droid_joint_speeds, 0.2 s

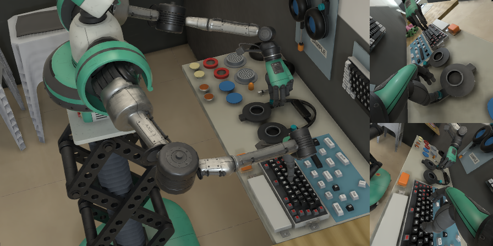R joints 37 73 -42 86 113 -68 -72, 446 -375 84, -1 1 -100, 34 94 1, 64, tips 15 7 125, 24 86 126, 7 86 126, -10 40 66, -22 39 59. L joints 64 9 -63 53 86 -66 -59, 547 -45 45, 0 0 -100, -1 100 0, 25, tips 16 -27 125, 24 -67 126, 7 -67 126, -10 -41 66, -22 -39 59. Torso joints 328. Base. Camera -58 -1369 1249, 16 73 -66, 95 -29 -9

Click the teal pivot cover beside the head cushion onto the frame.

[0.00, -0.01, 0.00, -0.01, 0.00, 0.00, 0.00, 0.33, 0.000, 0.000, 0.000, 0.000, 0.000, 0.000, 0.000, 0.000, 0.000, 0.000, 0.000, 0.000, 0.000, 0.000, 0.000, -0.03, -0.01, 0.00, -0.02, -0.01, 0.03, -0.03, 0.74, 0.000, 0.000, 0.000, 0.000, 0.000, 0.000, 0.000, 0.000, 0.000, 0.000, 0.000, 0.000, 0.000, 0.000, 0.000, 0.000, 0.000, 0.000, 0.00]
